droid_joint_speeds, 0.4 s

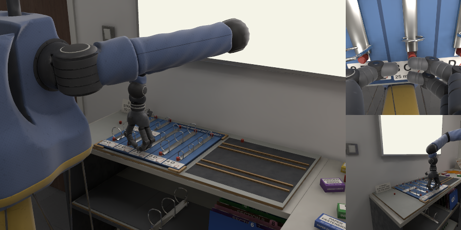R joints 96 28 -115 129 -69 -6 -73, 513 -80 815, -5 -1 -100, -15 -99 1, 14, tips 0 -20 159, 15 16 154, -15 17 159. Torso joints 685. Base. Camera -735 -1113 1599, 77 52 -36, 56 -83 -1

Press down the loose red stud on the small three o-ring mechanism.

[0.01, 0.00, 0.01, 0.01, -0.01, 0.02, 0.00, 0.84, 0.000, -0.006, -0.001, 0.000, 0.019, 0.009, 0.000, 0.011, 0.003, -0.001, 0.000, 0.000, 0.000]
